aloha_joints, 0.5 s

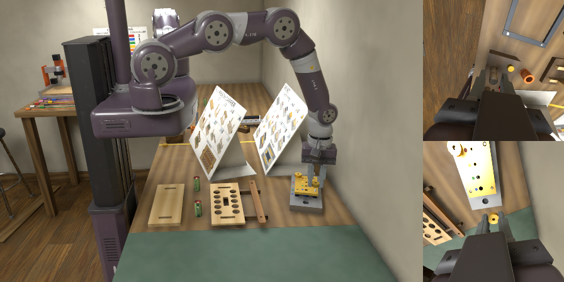R joints -10 66 10 79 0 25 -66, 506 -113 970, 0 -1 -100, 97 -25 0, 23. L joints 99 67 9 88 1 16 -5, -3 604 951, 0 0 -100, 100 9 0, 34. Torso joints 936. Base. Camera 188 -994 1488, 0 92 -39, 100 -2 -3
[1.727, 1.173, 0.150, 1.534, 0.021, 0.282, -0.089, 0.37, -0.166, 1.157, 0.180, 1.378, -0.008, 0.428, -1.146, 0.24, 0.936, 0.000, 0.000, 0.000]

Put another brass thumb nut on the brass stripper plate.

[1.727, 1.172, 0.151, 1.536, 0.023, 0.280, -0.093, 0.09, -0.257, 1.319, 0.124, 1.181, 0.008, 0.514, -1.052, 0.14, 0.936, 0.000, 0.000, 0.000]
